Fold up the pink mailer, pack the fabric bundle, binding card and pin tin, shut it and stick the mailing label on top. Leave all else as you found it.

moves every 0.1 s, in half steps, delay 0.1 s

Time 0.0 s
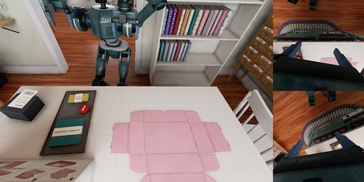C548 R395575447500600499598500480110e349536505 L489579419500600501598500479110e535545474

hold
B501501501
B505505503
B510510506
B516516508
B520520511
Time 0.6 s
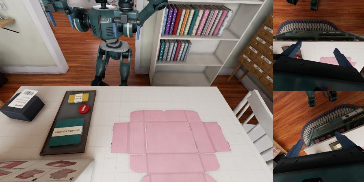C548 R400575442500600499598500481110e353536499 L493579416500600500598500481110e539545471

B524524514
B527528516
B531531517
B534534519
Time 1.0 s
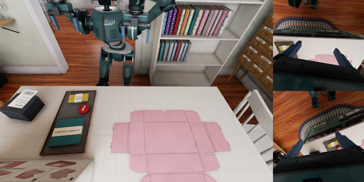C548 R411575429500600499599500485110e364536481 L506579406500600500599500485110e551545462

B535536521
B536537521
B537538521
B537538521
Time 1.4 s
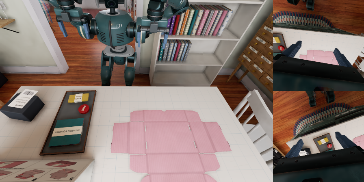C548 R431575409500600499600500491110e380536458 L527579392500600500600500491110e569545450

B536537521
B534535520
B532533519
B529530517
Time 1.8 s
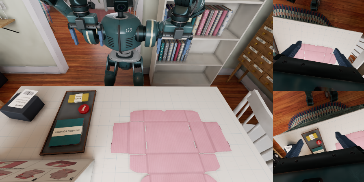C548 R454575389500600500600500498110e398536437 L550579378500600501600500498110e586545441

B526526515
B522522513
B518518510
B513513507
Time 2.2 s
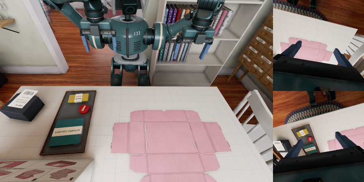C548 R466575378500600500600500502110e410536423 L564579371500600501600500502110e598545435

B508508505
hold
hold
hold
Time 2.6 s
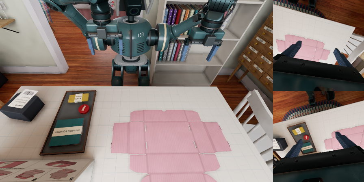C548 R471575375500600500600500503110e412536421 L568579370500600501600500503110e600545434

hold
hold
hold
L503500500
L508498499497496500500
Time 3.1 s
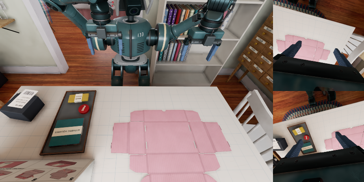C548 R470575375500600499600500503110e412536421 L568579370500600500600500503110e600545434

L520496498495492503500
L533494498492488504500
L544494497489486504500
L551494498488482505500e524510533
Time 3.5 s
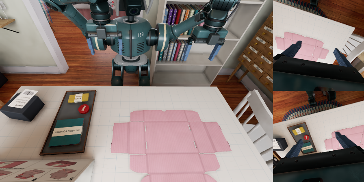C548 R470575375500600499600500503110e412536421 L573578369498600496600502509110e604547437

L561494498485478509500e529512540
L570494500482476509500e534520544
L578500502481474510500e539528547
L584504502481470513500e540536549
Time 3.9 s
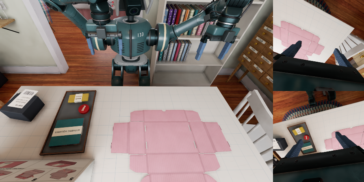C548 R470575375500600500600500503110e412536421 L589577369493598481595512527110e611551447

L588510503480468515500e542542550
L590518504479470516500e542552550
L590526504476470519500e542564550
L587536502478468521500e538572545
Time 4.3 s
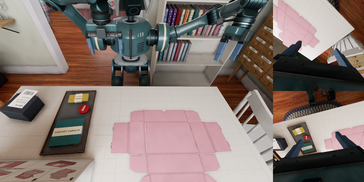C548 R470575375500600499600500503110e412536421 L606580370487593466586527543110e620563457

L582548498480470525500e536580538
L573560493481472526500e531588528
L560572487484476526500e525594520
L542580483488484524500e518592507
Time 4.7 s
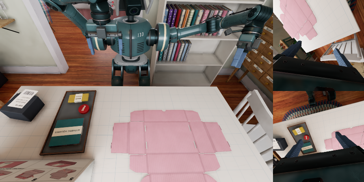C548 R470575375500600499600500503110e412536421 L623591369480584449568549555110e627582464

L524582481495492519500e511586493
Re501500498 L509584479500498516500e506574484
L496584476504504511500e502560478
L483578476506510508500e499550470
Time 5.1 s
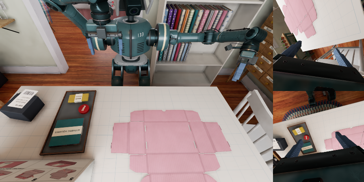C548 R470575375500600499600500503110e412536420 L627609365471579446557560556110e629598461

L474576478509514505500e496540463
L465570476509518502500e493538461
L458564473510522500500e491526454
L452556471510524498500e490520450
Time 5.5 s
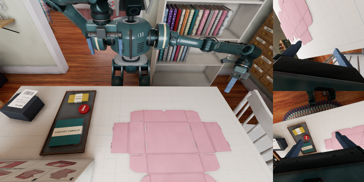C548 R470575375500600499600500503110e412536420 L620625359462581455562559553110e627606452

L447546470509524495500e488512449
L443542469509526492500e485510446
L443532469508526491500e484502448
L445524470507526488500e482496446
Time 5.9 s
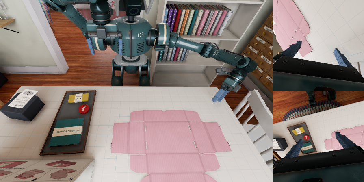C548 R470575375500600499600500503110e412536420 L609635353458585468573552543110e624608441

L450516472506526487500e482486449
L456510474504526483500e483480452
L461504475505526481500e480476452
L467498478504524480500e480472455
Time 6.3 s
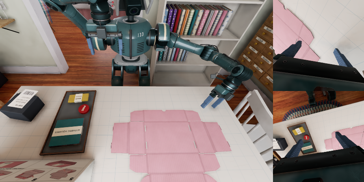C548 R470575375500600499600500503110e412536420 L598638347463591480586541530110e620604430

L474494478504520480500e480466458
L480490483502518478500e484464466
L486486486502518478500e483466470
Re498496499 L490482487502516478500e482464472
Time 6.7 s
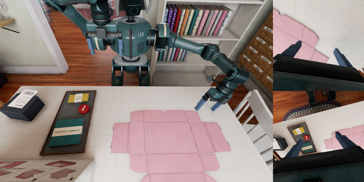C548 R470576375500600500600500503110e412536420 L593636343475596487595526516110e616597422

L496482486501512480500e484464479
L499482489502510481500e484468482
L502480491501510483500e486470483
L504482493500508484500e487472484
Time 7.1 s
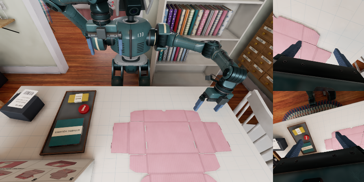C548 R470575375500600500600500503110e412536420 L592632340489599490599512507110e612590418

L505484494501506486500e489478494
L505486497502504488500e491480492
L505488497500504490500e492482494
L503492497
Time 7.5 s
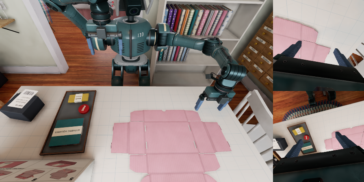C548 R470575375500600499600500503110e412536420 L593629339499600491600501502110e610585416

L501496498500500497500
hold
L500498500
hold
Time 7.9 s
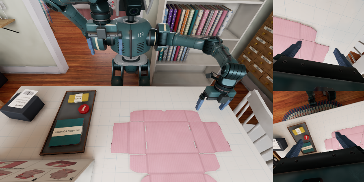C548 R470575375500600499600500503110e412536420 L593628339500600491600500502110e610585416

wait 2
R503502500
R510504498501504496500
R521508497503508490500
R529510496504512485500
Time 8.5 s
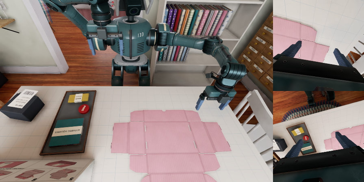C548 R473576375504600500600496500110e412537419 L593628339500600491600500502110e610585416

R539514493505516481500e504504493
R552516494508520475500e503506490
R562516491511526470500e503510484
R570516488515530466500e504514480
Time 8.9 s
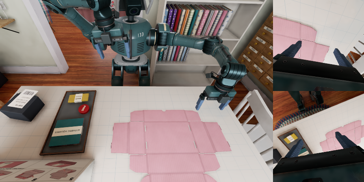C548 R483579373521598504597480484110e413538417 L593628339500600491600500502110e610584416

R577512486519536461500e505518478
R584508483524542458500e505520475
R587502479530548457500e504522473
R589496470537554455500e506524471
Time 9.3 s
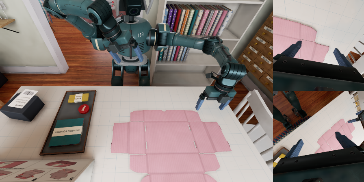C548 R501581370551585510577459451110e415542411 L593628339500600491600500502110e610584416

R589492462542560452500e506528471
R585488451551564451500e506530471
R575484440556568451500
R567484425565572450500
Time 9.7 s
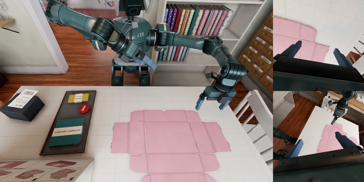C548 R521578358584555502522470407110e417548405 L593628339500600491600500502110e610584416

R565500421572570450500
R573530430578564453500
R580562444584560458500
R575586450590562460500
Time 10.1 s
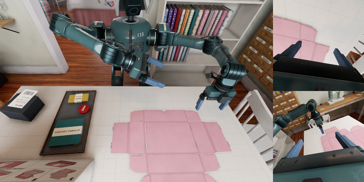C548 R535584345594531487479521405110e422560396 L593628339500600491600500502110e610584416

R563604456593562465500
R550624461596564468500
R539638472598566472500
R515588463595572470500
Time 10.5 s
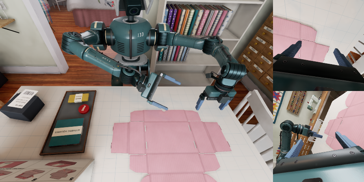C548 R546613335586528459458586470110e431577387 L593628339500600491600500502110e610584416

R488514449590582466500e527500499
R470478449583584465500e525466508
R461484465580582465500e522468508
R453500479579582467500e518476507
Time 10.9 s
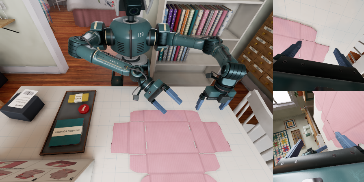C548 R541610326565540436483590539110e436575388 L593628339500600491600500502110e610585416

R437512482575584469500e512484505
R426522489571586470500e509492502
R423528499568584474500e504496501
R429528517565580478500e504498501
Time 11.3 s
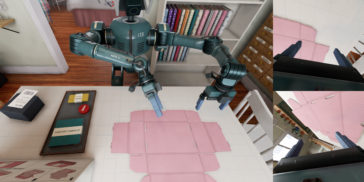C548 R526614324534566433539555574110e437573389 L593628339500600491600500502110e610584416

R436524530559574482500e504496501
R443520541554568488500
R446516544549564491500
R437522529546564491500
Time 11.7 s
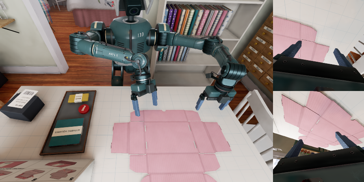C548 R514619333513587453579519558110e437572389 L593628339500600491600500502110e610584416

R427528513543564492500
R427530504539558493500
R437524507534550497500e485526493
R448520509530542499500e491526492
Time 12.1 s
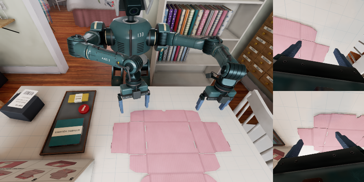C548 R499624335503597478598502522110e434577387 L593628339500600491600500502110e610585416

R460516508523534501500e493516496
R471510507516524500500e493512496
R481506505510514500500
hold
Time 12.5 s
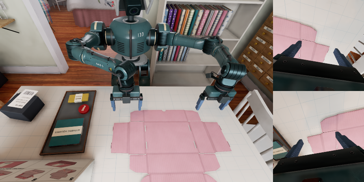C548 R492627337500600491600500503110e432580387 L593628339500600491600500502110e610584416

R499502502502502501500
hold
hold
hold
R500502500500500500460 L500502500500500500460
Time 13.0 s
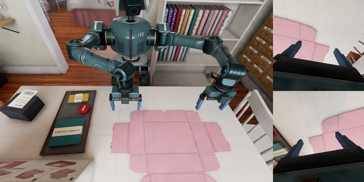C548 R492627337500600491600500502110e432580387 L593628339500600491600500502110e610584416

R501504498500500500460 L500506500500500500460
R501508498500500500460 L500510500500500500460
R500512500500500500460 L500514500500500500460
R500516500498500499460 L500516500500500500460
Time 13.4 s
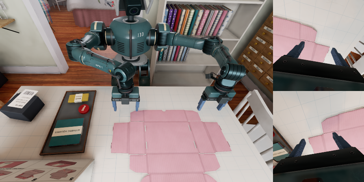C548 R492628337500600491600500502083e432581387 L593630339500600491600500502082e610585416

R500516500498498499460 L502518501500502500460
R500516500500498500460 L501518498500502500460
R503516500500500500460 L501516498500500500460
R503516500500500500460 L500516500500500500460
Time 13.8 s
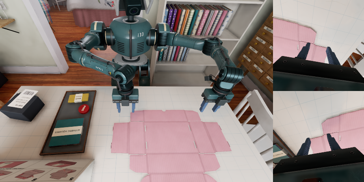C548 R492632337500600491600500503047e431583386 L594633338500600491600500502046e611587416

R500514500500500500460 L500516500500500500460
R500514500500500500466 L500518500500500500467
R501516498 L500518500
R503516500 L502516501
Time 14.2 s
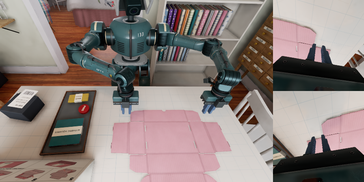C548 R492635336500600491600500502011e431585386 L594637339500600491600500502010e611588416

R502514501 L503514500
R500510500 L501512498
R498506499
L500502500
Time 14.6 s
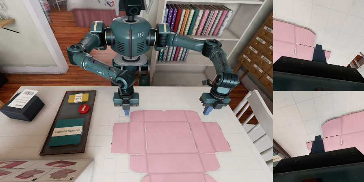C548 R493638336500600491600500502000e431586386 L594640338500600491600500502000e611589416

R500502500
hold
hold
R500504500 L500506500
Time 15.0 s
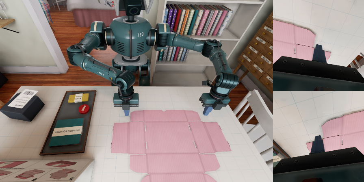C548 R493638336500600491600500502000e431586386 L594640338500600491600500502000e611589417

R500510500 L500512500
R500522500 L500522500
R500530500 L501530498
R500530500 L501532498
